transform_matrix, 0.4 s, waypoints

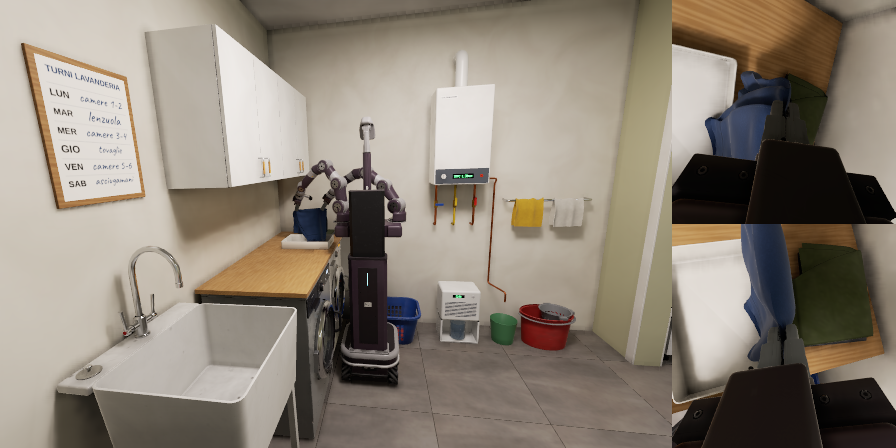R 302 377 1145, 25 56 -79, 97 -8 25, 7. L 305 591 1142, 45 35 -82, 88 0 48, 5. Base. Camera -2005 -107 1484, 97 16 -19, 16 -99 -3
right matrix: -0.079 0.965 0.249 0.302 0.825 -0.076 0.560 0.377 0.559 0.250 -0.791 1.145; gripper: 0.007
left matrix: -0.167 0.880 0.445 0.305 0.936 -0.001 0.353 0.591 0.311 0.476 -0.823 1.142; gripper: 0.005
base: 0.000 0.000 0.000

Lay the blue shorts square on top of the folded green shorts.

right matrix: -0.087 0.940 0.330 0.346 0.830 -0.115 0.545 0.378 0.550 0.322 -0.770 1.097; gripper: 0.005
left matrix: -0.074 0.926 0.371 0.358 0.957 -0.039 0.287 0.592 0.281 0.376 -0.883 1.095; gripper: 0.004
